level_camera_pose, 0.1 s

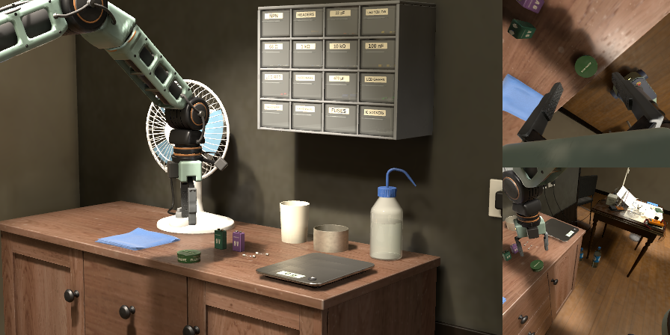R -140 360 1854, 1 100 0, 25 0 -97, 80. Camera 465, 0 13 99, 100 0 0
R465590713501600500525500403080

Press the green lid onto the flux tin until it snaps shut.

R465589713500600500525500403080
